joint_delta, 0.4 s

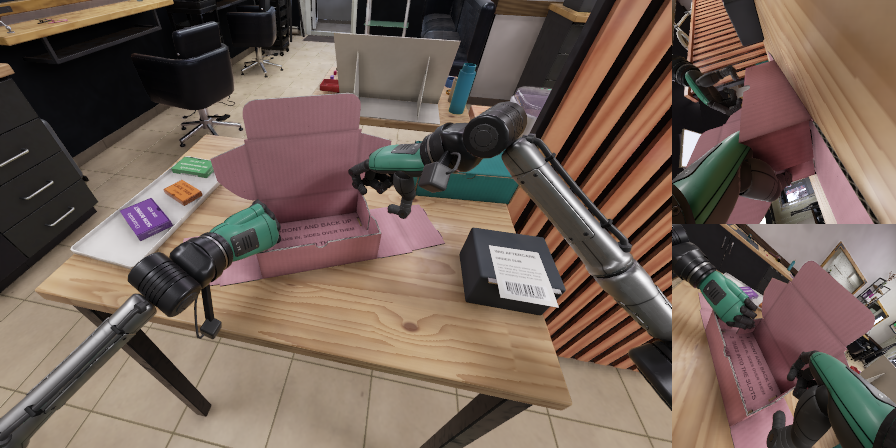R joints 48 39 -27 110 61 -74 -6, 549 -127 101, 12 10 -99, 69 71 15, 28, tips 16 17 107, 16 77 108, 6 43 74, -10 40 66, -21 39 59. L joints 25 36 -34 117 16 -32 -50, 580 86 48, 92 11 -37, -15 99 -8, 0, tips 13 -42 123, 16 -53 125, 6 -45 63, -10 -43 56, -22 -42 51. Torso joints 202. Base. Head -6 34. Camera 162 -10 433, 71 -9 -69, -10 -99 2

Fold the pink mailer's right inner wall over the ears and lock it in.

R566506522312694433184500t500500500i500500500m500500500r500500500l500500500 L495495496483489512495500t506470484i507532482m500500500r500500500l501501501 B500500500
